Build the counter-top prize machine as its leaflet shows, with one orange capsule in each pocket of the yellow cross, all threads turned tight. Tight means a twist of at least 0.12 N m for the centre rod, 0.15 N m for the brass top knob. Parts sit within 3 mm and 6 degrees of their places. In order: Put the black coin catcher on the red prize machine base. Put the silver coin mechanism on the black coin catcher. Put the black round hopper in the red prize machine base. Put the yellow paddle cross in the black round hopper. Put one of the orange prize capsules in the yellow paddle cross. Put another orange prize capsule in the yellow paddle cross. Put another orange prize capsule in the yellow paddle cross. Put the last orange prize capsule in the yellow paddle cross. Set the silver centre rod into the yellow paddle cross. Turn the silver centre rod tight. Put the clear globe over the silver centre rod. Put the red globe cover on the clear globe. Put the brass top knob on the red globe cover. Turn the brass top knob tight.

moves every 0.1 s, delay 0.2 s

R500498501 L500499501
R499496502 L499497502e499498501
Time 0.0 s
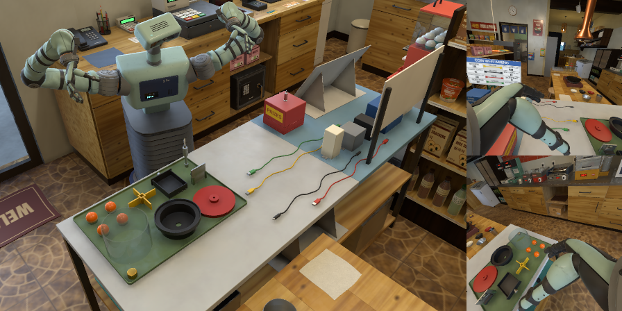C538 R375675565578560484453539421081t513490603i518589604m503590605e301687616 L508667637474563427408508540080t513510603i518411604m503411605e531686729

R499492503e500494501 L499492503e496491506
R499486503499500500500e499487503 L499486504499500500500e493483510
R498481504e498481504 L498481504e492475513
R498477504e499477504 L498478504e492470512
R499474502e501475502 L499474502e492468510
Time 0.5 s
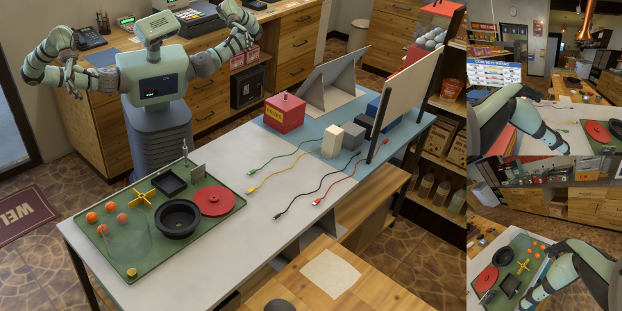C538 R375669566578560483453539421081t513490603i518589604m503590605e300682617 L508661638474562426409508540080t513510603i518411604m503411605e528679734

R500473501e503477499 L500473501e492468508
R501477500e501479500 L500476500e493470508
R501479500e499478503 L500479500499500499500e493471509
R500479501499500499500e499477504 L500479501e493471510
R499477502e499477504 L500477502e491469510
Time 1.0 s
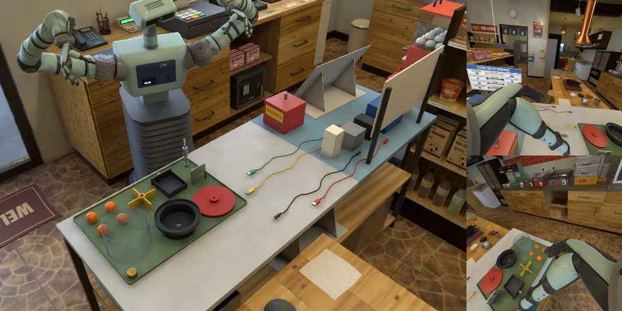C538 R375656566578560483453539421081t513490603i518589604m503590605e301669618 L507648639474562426409509540080t513510603i518411604m503411605e523661740

R499478502e500477503 L499478502e491469509
R500479501e501477502 L500479501e491470508
R500480500e501478502 L500480501e492471507
R500479500e501478502 L500479501e491470507
R500479500e501478501 L500478501e490469507
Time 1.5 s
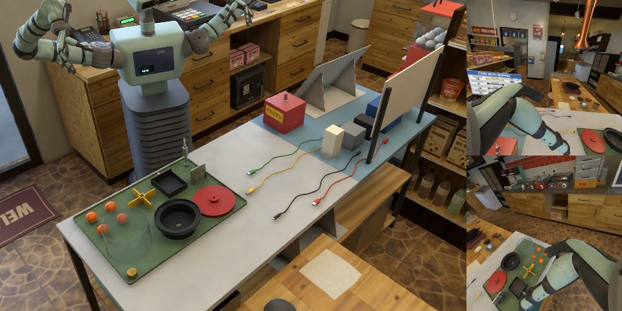C538 R375644566579559483453539420081t513490603i518589604m503590605e300656620 L507637639474562426409509539080t513510603i518411604m503411605e518644745

R500478501e501478501 L500478501e490469506
R500479501e501478502 L500479501500500501500e490469506
R500480500e501478502 L500480501e491470505
R500479500500500500500e501478501 L500479500500500500500e491470504
R500479500e501478501 L500478500e491470504
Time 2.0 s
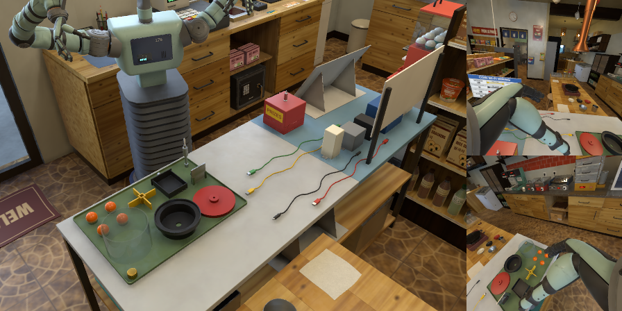C538 R375633566579559483453539420081t513490603i518589604m503590605e301644622 L507625639474562426409508540080t513510603i518411604m503411605e512627748

R500479500e501478501 L501479500e491470504
R500479501e501477502 L500479501500500500500e491470504
R500480501501500501500e501477502 L500480501e491471503
R500482501e500479502 L500482501e492473503
R500487500e498483503 L501487500e494476502
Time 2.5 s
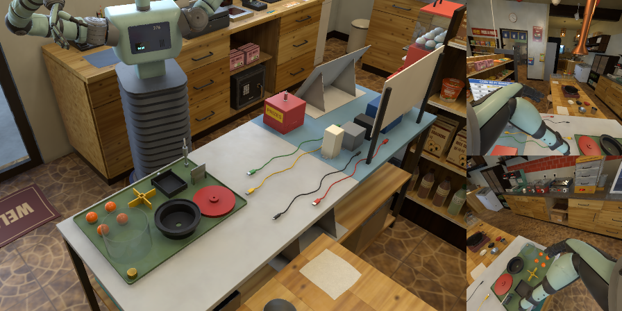C538 R375622566578560484453539421081t513490603i518589604m503590605e301632623 L508614638474562426409508540080t513510603i518411604m503411605e507611750

R500492500e498490502 L501493500e495484501
Le495493501
R500498501 L499498501500500500500
hold
R500497501
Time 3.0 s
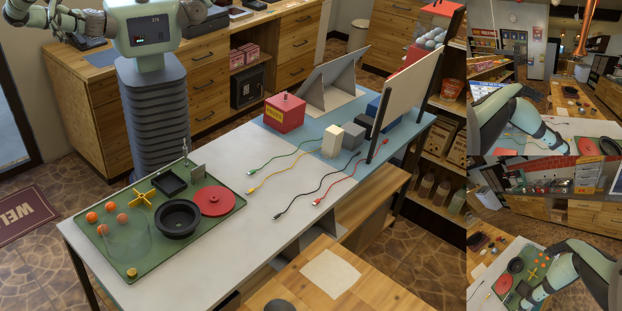C538 R375620565578560484453539421081t513490603i518589604m503590605e301627623 L508611637474562427409508540080t513510603i518411604m503411605e505603751

hold
L500498502500500500500
L499505500501501502500
L496518496504503507500e513508492
L492534493507505512500e524516487
L490549493508507517500e531525485
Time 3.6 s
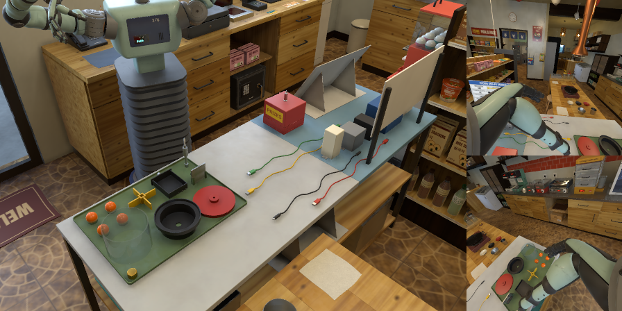C538 R375619565578560484453539421081t513490603i518589604m503590605e301627623 L507614637471563428409505541080t513510603i518411604m503411605e507605750

L488559496509508523500e536536486
L486563504510507527500e538549489
L487562514510505530500e534560497
L489557523509502532500e526568509
L493550531508498531500e514569521
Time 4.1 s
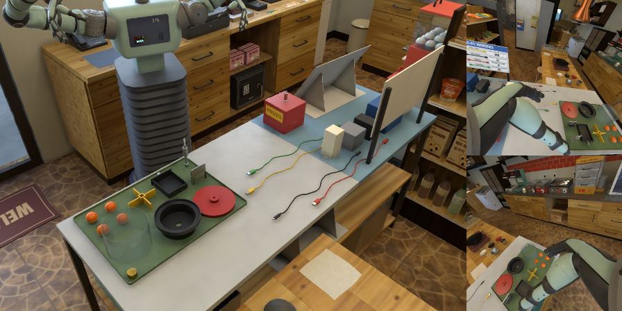C538 R376619565578560484453539421081t513490603i518589604m503590605e301627623 L500644635438555444422462549080t513510603i518411604m503410605e526628744

L498542536507495529500e501563531
L502535539505492527500e490556539
L504528539505490523500e481546541
Re500500500 L505522536505489518500e476533539
L505516530504490513500e476523533
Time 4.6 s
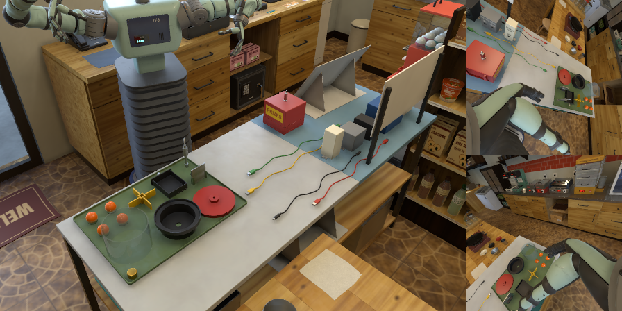C538 R376619565578560484453539421081t513490603i518589604m503590605e301627623 L498668653422520441452420537080t513510603i518411604m503410605e524662762

L504510523503493509500e480512524
L502506514502496505500e488507514
L501501506e495501506
hold
L500498500500500500500
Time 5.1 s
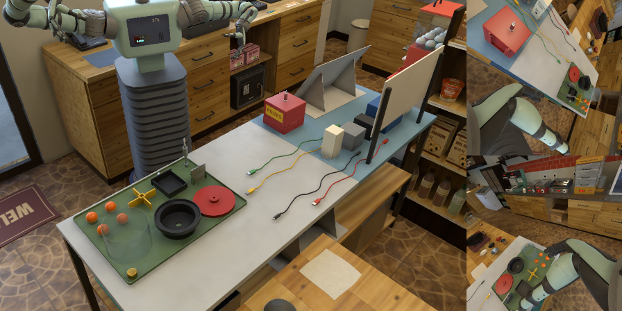C538 R375619565578560484453539421081t513490603i518589604m503590605e301627623 L501675666429508430464411527080t513510603i518411604m503410605e515670774

hold
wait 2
L499498501
L498497501
hold
hold
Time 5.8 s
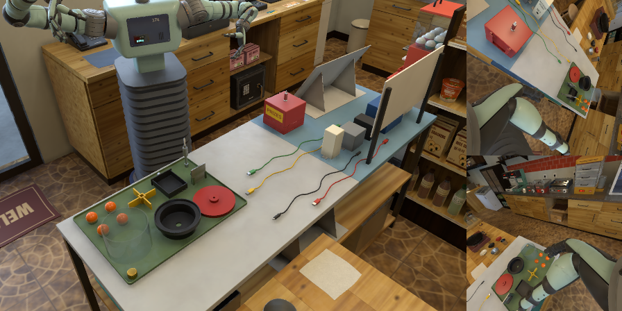C538 R375619565578560484453539421081t513490603i518589604m503590605e301627623 L501675666429508430464411526080t513510603i518411604m503410605e515669774

hold
R500499501
R502503502499497502500
R506509504499491505500
R509515506498485507500
R512522508497480510500
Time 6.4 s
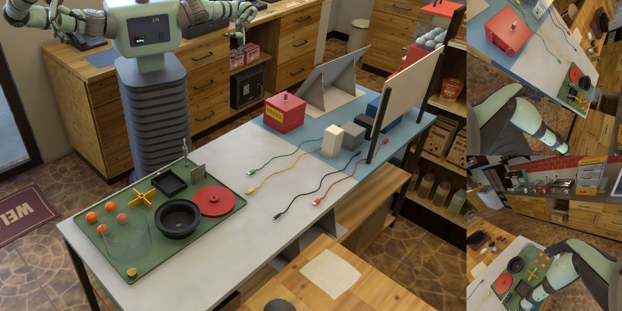C538 R377622566577563488457537418081t513490603i518589604m503590605e301627623 L500675666429508430464411526080t513510603i518411604m503410605e515669774

R514527511496475512500
R515532514495470512500
R516536517494466512500e498510498
R515539520493462513500e498510498
R514541522491460511500e498514497
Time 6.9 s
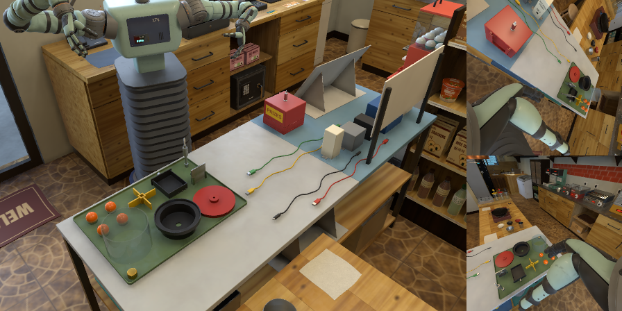C538 R385639573559579517497523403081t513490603i518589604m503590605e300632621 L500675666429508430464411526080t513510603i518411604m503410605e515669774

R512542524489458509500e497515498
R510541525488457506500e496516499
R509539525487457503500e497515499
R508537526486459501500e497516499
R507535525485461499500e496516500
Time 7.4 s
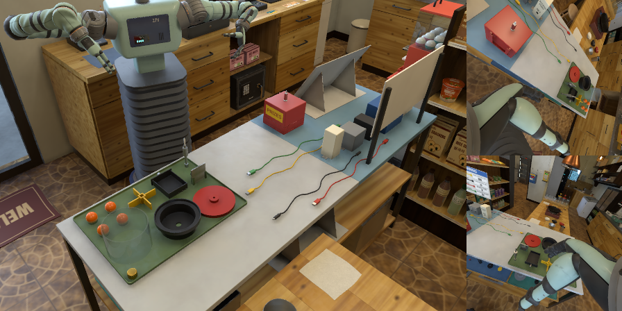C538 R390663587525592531567507426081t513490603i518589604m503590605e299640620 L500675666429508430464411526080t513510603i518411604m503410605e515670774

R506531524485464496500e497513501
R505527523485468494500e495513503
R504523521486472493500e496511503
R504520518487476493500e497511502
R503516515488480493500e497511502
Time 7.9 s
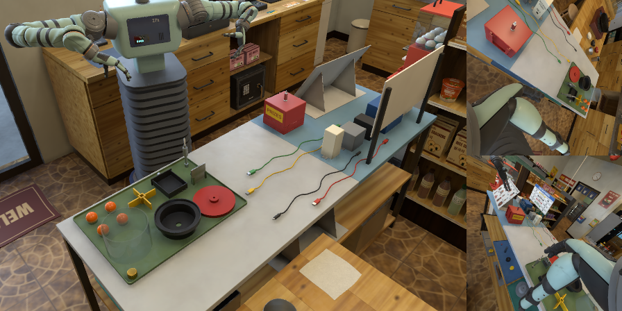C538 R393680599516597516598487483081t513490603i518589604m503590605e296648621 L500675666429508430464411526080t513510603i518411604m503410605e515669774

R503512512490484494500e497508502
R502508509492488495500e498505501
R501505506495492497500
R500501504
R500499502499499500500
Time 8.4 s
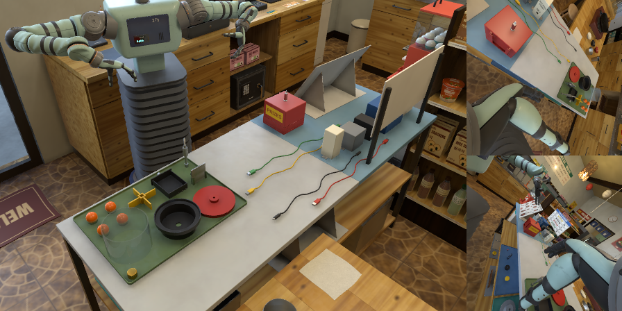C538 R395687604524597504596476513081t513490603i518589604m503590605e295652622 L500675666429508430464411526080t513510603i518411604m503410605e515670774

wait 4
R499498501
hold
R499498501
hold
hold
hold
B502496504
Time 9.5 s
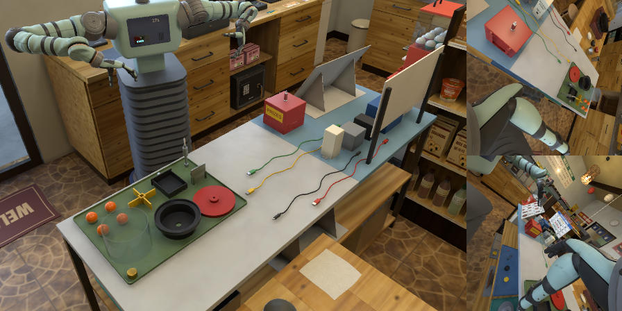C538 R395687605524597503596476514081t513490603i518589604m503590605e295652622 L500675666429508430464411526080t513510603i518411604m503410605e515670774

B506489513
B512480524
B518471535
B523463544
B527456552
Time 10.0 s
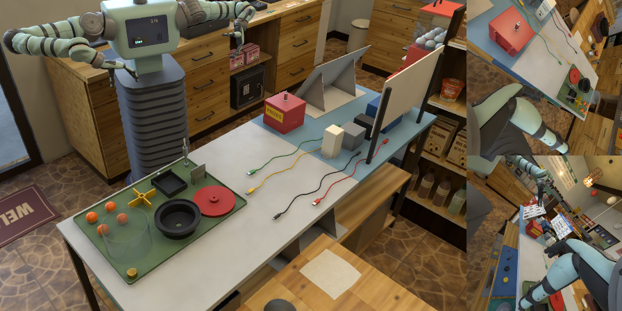C538 R397686598523597504595477521081t513490603i518589604m503590605e295652607 L498675667434508425462411524080t513510603i518411604m503410605e504669774

B530451559
B533447564
B535445566
B536445567
B535446566
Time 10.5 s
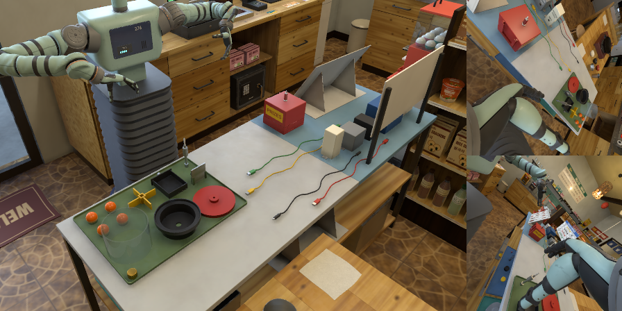C538 R404686571522597510588476542081t513490603i518589604m503590605e303652558 L487674661453508412457411515080t513510603i518411604m503410605e469670768

B533448563
B530451559
B527456552
B523463544
B518471535
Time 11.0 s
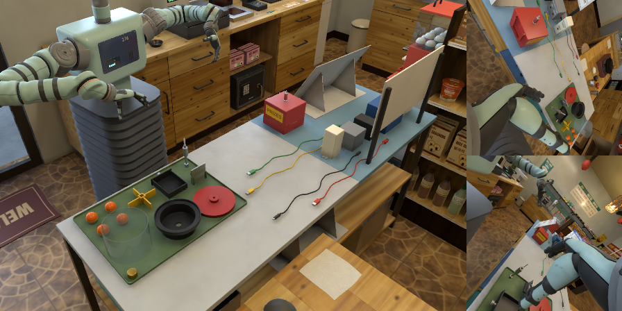C538 R418687546519597515576476561081t513490603i518589604m503590605e323652511 L478674652474509404455411504080t513510603i518411604m503410605e436670754

B512479525
B506489513
hold
hold
hold
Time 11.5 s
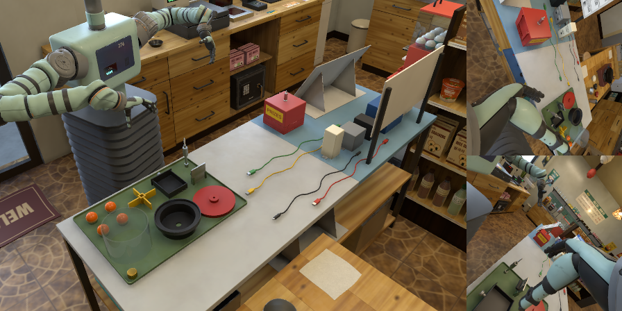C538 R425687539517597517570476567081t513490603i518589604m503590605e333651496 L476675649482509402455411500080t513510603i518411604m503410605e425670747

hold
hold
hold
hold
hold
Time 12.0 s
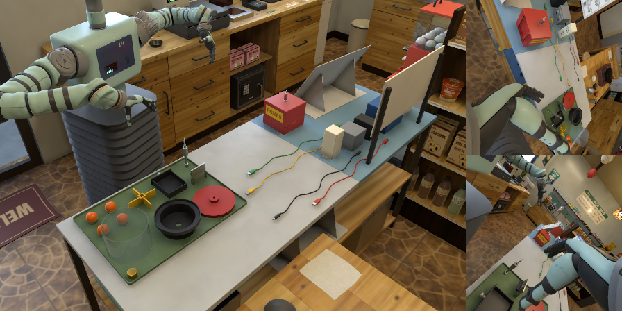C538 R425687539517597516571476567081t513490603i518589604m503590605e333652496 L476675650482508402455411501080t513510603i518411604m503410605e426670747

hold
hold
Ri501500500
Rm501500500
Ri502500500
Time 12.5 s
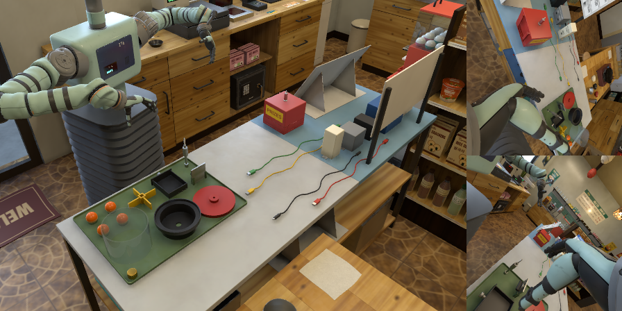C538 R425687540517597516571476567081t513490603i518589604m503590605e333652496 L476675650482508402455411501080t513510603i518411604m503410605e426670747

Rm502500500
hold
hold
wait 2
R502506497500500497500
R504515494499501493500
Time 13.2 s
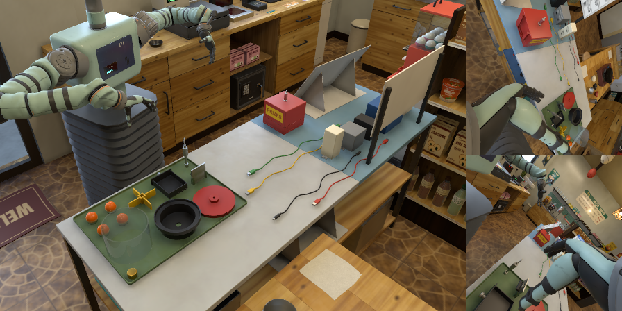C538 R425687540517597516571476567081t513490603i520589604m506590605e333652496 L476675650482508402455411501080t513510603i518411604m503410605e426670747

R506527491498501491500
R508539489498501489500t500502501i500495501m500497500
R508544489499501490500t500508501i500489501m500492500
R506546491498501493500t500512501i500486501m500488500
R504547494t500511501i500489500m500488500
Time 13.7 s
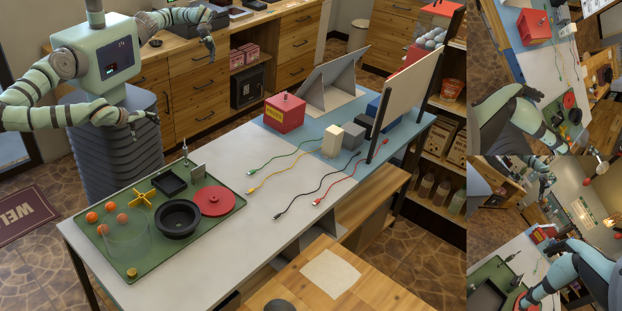C538 R429704535533593514567466566080t513492604i520583605m506586605e330665497 L476675650482508402455411501080t513510603i518411604m503410605e426670747

R502547497t500509500i500489500m500488500
R500547500500500503500t500505499i500489500m500488500
R498546502501500506500t500503498i500489500m500488500e509523505
R496545503501499509500t500508500i500488500m500488500e511518504
R495541505501499510500t500511500i500494500m500489500
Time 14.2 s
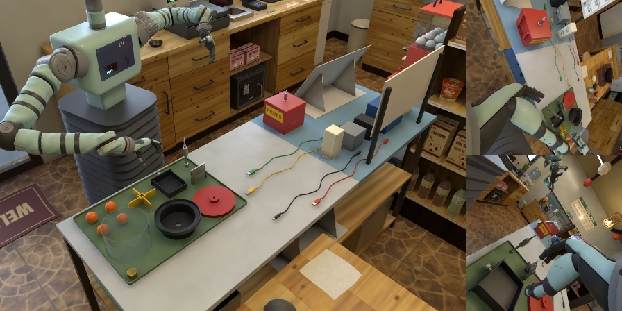C538 R431731533532594514567467566047t513505605i520564606m506567605e333682501 L476675650482508402455411501080t513510603i518411604m503410605e426670747

R495530505501499509500t500511500i500495500m500495500
R496519504501499507500t500511500m500496500
R498508502500500504500t500503499i500496499m500497499
Rt501514496i499491497m499491497
Rt500504500i500499500m500499500
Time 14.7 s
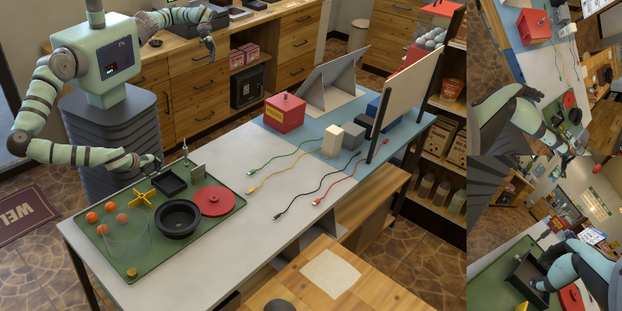C538 R428746536518597517570476567024t513520605i520555605m506556605e338688502 L476675650482508402455411501080t513510603i518411604m503410605e426670747

Rt500509498i500497499m500497499
R499499500t499497501i501504501m500504501
Rm500503501
Rt500496501
hold
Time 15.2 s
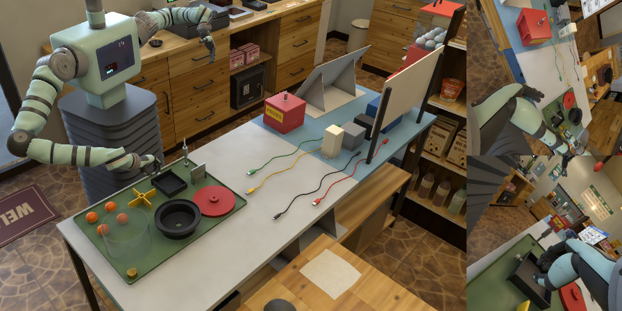C538 R428746536518597516570476567016t513525604i520554605m505554605e338688502 L476675650482508402455411501080t513510603i518411604m503410605e426670747

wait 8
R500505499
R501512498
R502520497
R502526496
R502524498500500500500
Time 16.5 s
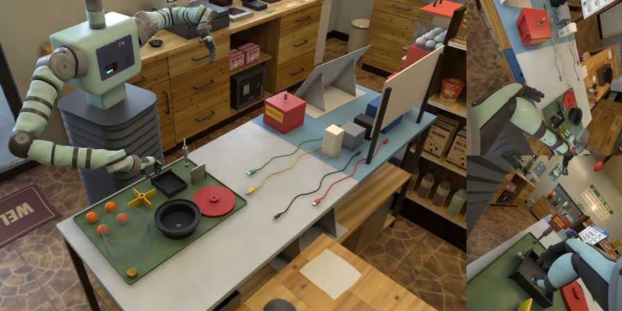C538 R429751535518597517570476567019t513523604i520555605m505555605e339692504 L476675650482508402455411501080t513510603i518411604m503410605e426670747

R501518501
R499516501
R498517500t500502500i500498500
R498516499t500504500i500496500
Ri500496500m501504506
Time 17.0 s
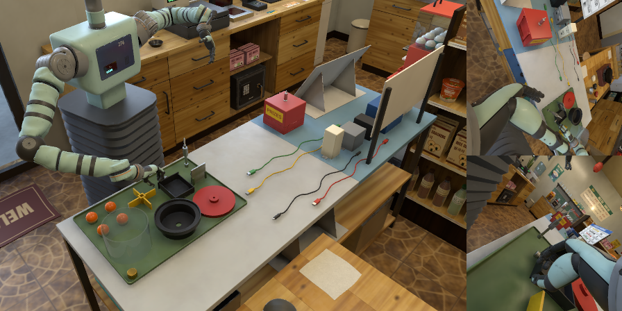C538 R431758535519597517570474567018t513523604i520555605m505553600e340697507 L475675651482508402455411501080t513510603i518411604m503410605e426669747

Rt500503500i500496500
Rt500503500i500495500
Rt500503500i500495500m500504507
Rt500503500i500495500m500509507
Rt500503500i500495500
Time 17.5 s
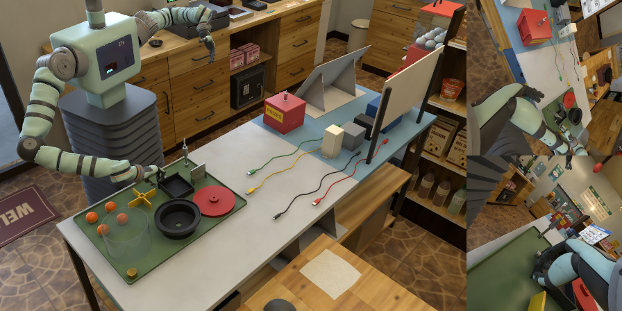C538 R431759535520597517570474567010t513528604i520548605m505553598e340697507 L475675651482508402455411501080t513510603i518411604m503410605e426669747

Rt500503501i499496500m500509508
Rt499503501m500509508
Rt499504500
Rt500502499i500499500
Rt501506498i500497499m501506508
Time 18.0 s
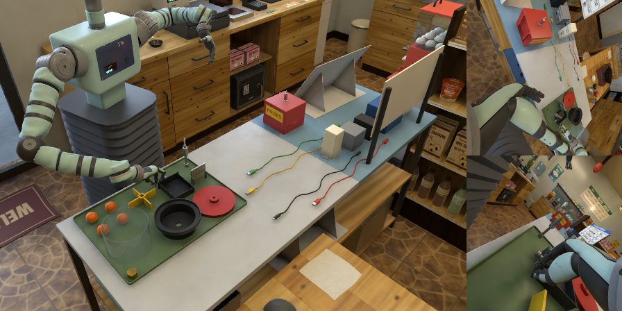C538 R430759535520597517570474567004t513532605i520542606m505555597e340697507 L475675651482508402455411501080t513510603i518411604m503410605e426670747

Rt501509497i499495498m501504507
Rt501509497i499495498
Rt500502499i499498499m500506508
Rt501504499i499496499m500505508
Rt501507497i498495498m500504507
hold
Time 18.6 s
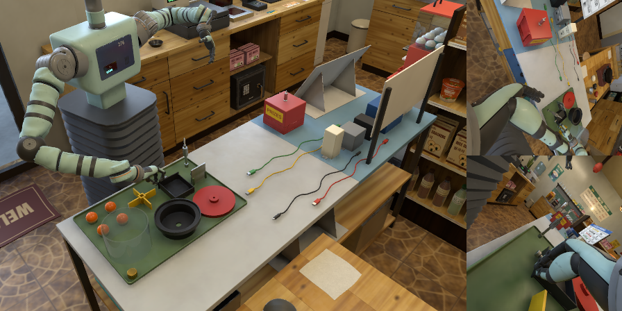C538 R430759535520597517570474567000t512537603i520541605m505555597e340697507 L475675651482508402455411501080t513510603i518411604m503410605e426670747

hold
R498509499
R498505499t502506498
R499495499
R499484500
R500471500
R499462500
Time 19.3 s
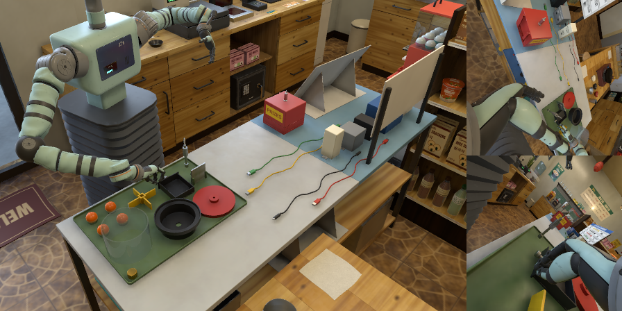C538 R430757535518597517570475567000t512538603i520541605m505558603e340695505 L476675650482508402455411501080t513510603i518411604m503410605e426670747

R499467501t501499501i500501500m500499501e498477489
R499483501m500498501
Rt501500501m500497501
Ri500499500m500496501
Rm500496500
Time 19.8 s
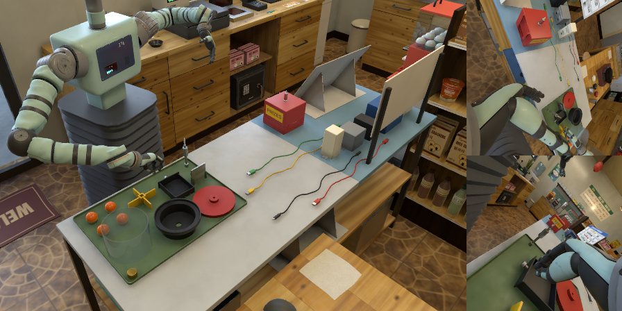C538 R430744535517597516570476567001t512536604i520543605m505557605e339686501 L476675650482508402455411501080t513510603i518411604m503410605e426670747

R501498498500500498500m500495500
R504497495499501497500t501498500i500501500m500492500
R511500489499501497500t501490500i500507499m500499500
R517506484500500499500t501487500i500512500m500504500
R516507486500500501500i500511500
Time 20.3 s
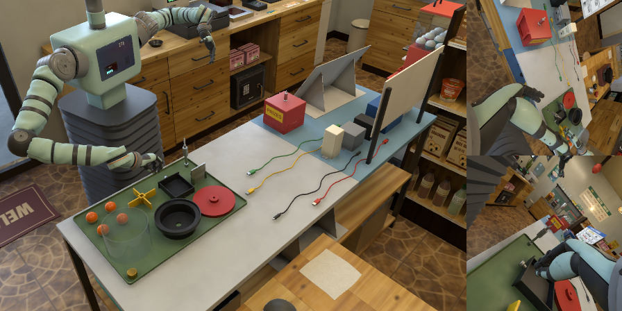C538 R432743533520597516570475567000t512535604i520543606m505549606e340688502 L476675650482508402455411501080t513510603i518411604m503410605e426670747

R511504491500500503500
R506502495t500498500m500502500
R501500498500500501500
hold
hold
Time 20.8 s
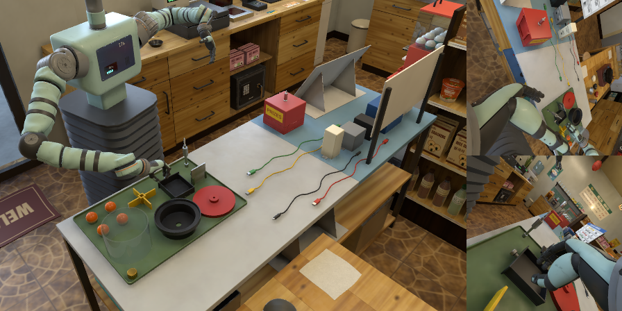C538 R439747527518597517571476567019t513524604i520555606m505555605e346690502 L476675650482508402455411501080t513510603i518411604m503410605e426670747

hold
hold
hold
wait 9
R499505501
R500512501
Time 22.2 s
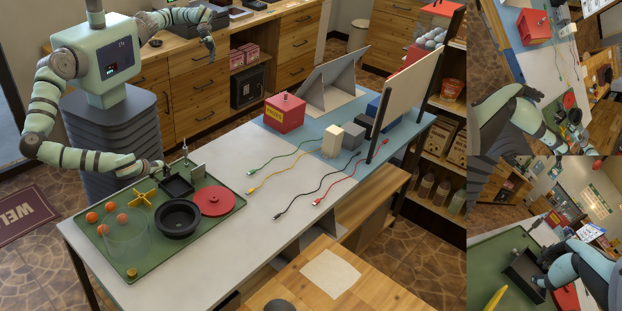C538 R438746527517597517571476567019t513523604i520555606m505555605e346690502 L476675650482508402455411501080t513510603i518411604m503410605e426670747

R500521501
R499527501
R500524501
R501518502
R500512502
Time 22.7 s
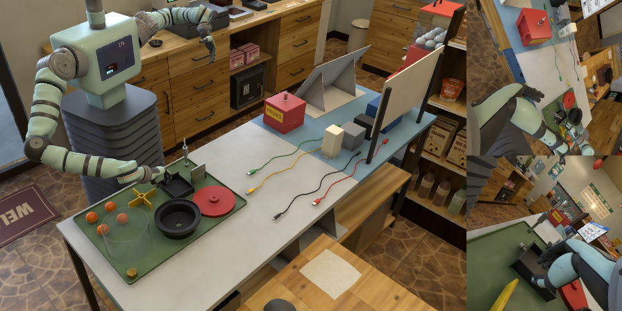C538 R439757528517597517570476567019t513523604i520555606m505555605e348697506 L476675650482508402455411501080t513510603i518411604m503410605e426670747

R500507501
hold
hold
R499499500
Rt500503500i500496500m500497500
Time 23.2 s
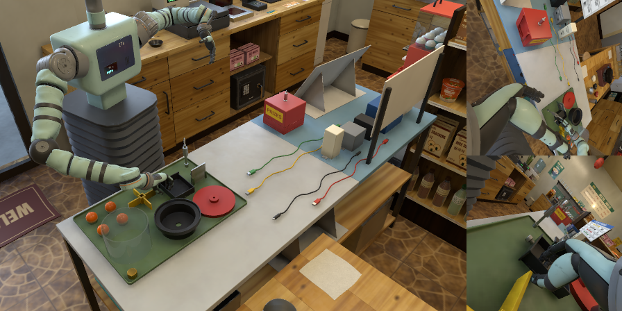C538 R439762528517597517571476567019t513523604i520555606m505555605e349700508 L476675650482508402455411501080t513510603i518411604m503410605e426670747

Rt500506500i500494500m500495500
Ri500494500m500495500
Rt500505500i500494500m500495500
Rt500505500i500494500m500495500
Rt500504500i500494500m500494500
Rt500505500i499495500m500494500
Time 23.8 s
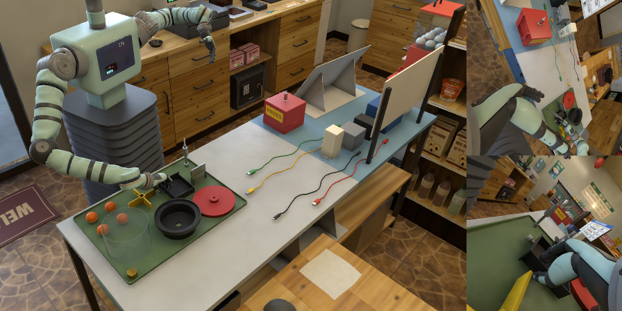C538 R439762529517597517571476567006t513530605i520548606m505549606e349700508 L476675650482508402455411501080t513510603i518411604m503410605e426670747

Rt500502500i499497499m500499500
Rt500505498i499495498m500499498
Rt501510496i499495498m500498498
Rt501512495m500497498 L499498500
Ri499498499
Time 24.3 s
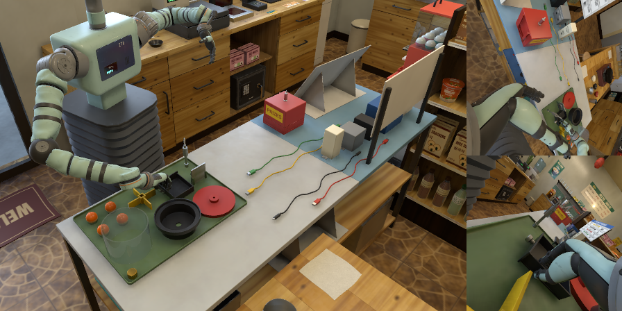C538 R439762529517597517571476567000t512531605i520543606m505544605e349700508 L476675650482508402455411501080t513510603i518411604m503410605e426670747

Rt502510496
hold
hold
R499496500
R499491500
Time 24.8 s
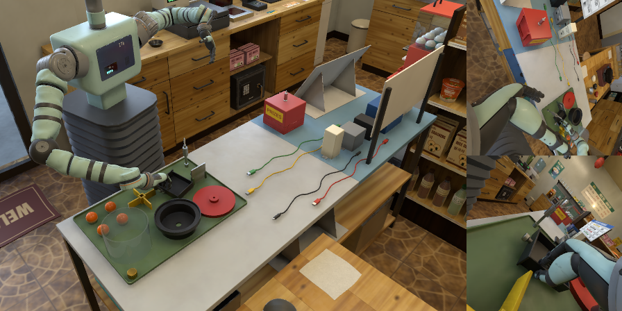C538 R439762528517597517571476567000t512532604i519542605m505545605e349700508 L476675650482508402455411501080t513510603i518411604m503410605e426670747

R499480500
R499470500
R499463500e496477487
R500458500e496474486
R499457500t503511497i500500499m499496498e496475488
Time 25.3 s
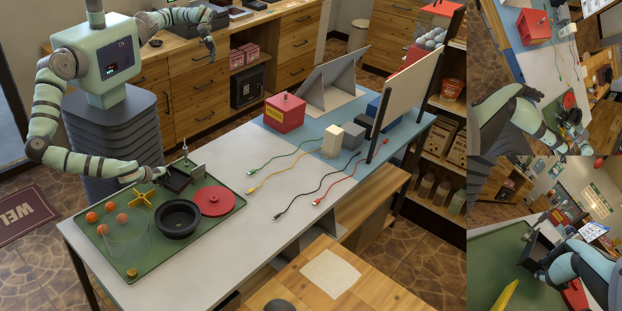C538 R439751528517597516571476567000t512531604i519541605m505545605e348693503 L476675650482508402455411501080t513510603i518411604m503410605e426670747

R499457501e496476490
R500456500e497476491
R499457500e498476492
R499458501
R499461501
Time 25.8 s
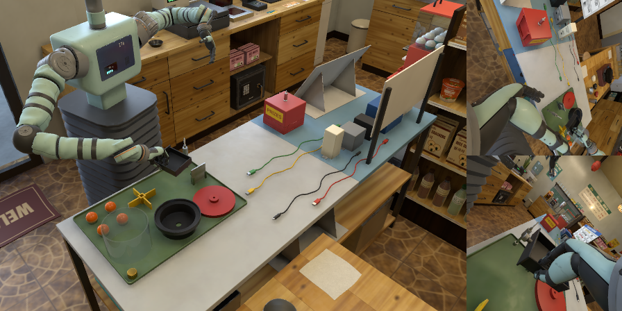C538 R439727528517597516571476567000t512532605i520542605m505545605e346678498 L476675650482508402455411501080t513510603i518411604m503410605e426670747

R499470500
R500480500
R499489500
R499496500
hold
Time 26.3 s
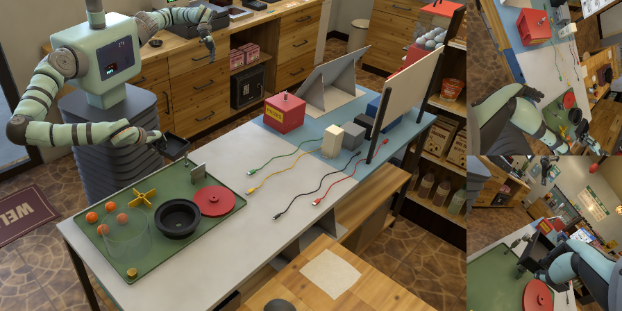C538 R439714528517597516571476567000t512532605i520542605m505545605e345671496 L476675650482508402455411501080t513510603i518411604m503410605e426670747

hold
hold
B500506505
B500515514
B499526523
B498536531
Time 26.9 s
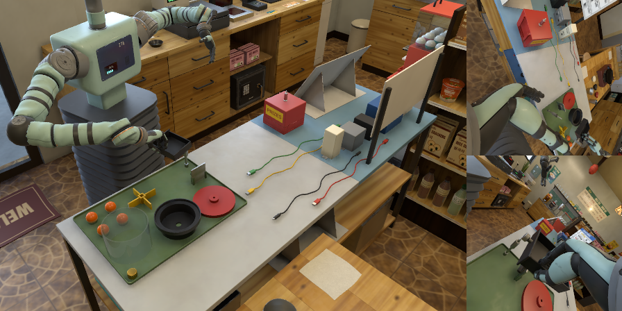C538 R442714531517597518569475568000t512532605i520542605m505545605e349671498 L476674653484509402455411499080t513510603i518411604m503410605e425670751

B498545539
B498552546
B497558551
B496563555
B496565557
